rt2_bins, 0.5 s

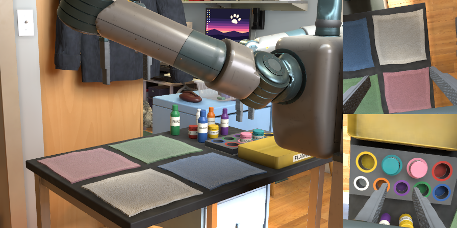R 530 -243 864, 0 0 -100, 3 100 0, 54. L 473 340 1074, 0 0 -100, 0 100 0, 128. Base. Camera -639 1108 1274, 75 -63 -22, -64 -77 1

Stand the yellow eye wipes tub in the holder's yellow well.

0 204 150 125 128 128 128 148 128 128 128 128 128 128 0 128 128 128
